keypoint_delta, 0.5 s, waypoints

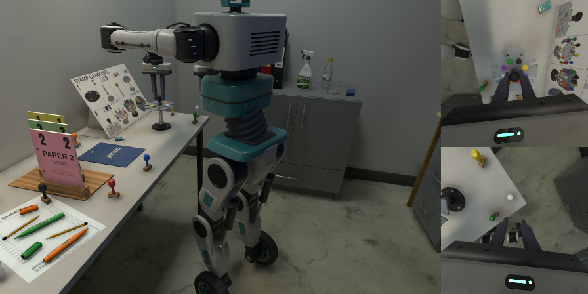R -65 425 1455, 0 100 0, 86 0 52, 36. L -290 399 1335, 1 100 1, -99 0 13, 26. Base. Camera 1313, 1 44 90, 100 -2 0

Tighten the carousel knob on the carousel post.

R499500500500500500500501500 L498499501487501500513501500 B500500500
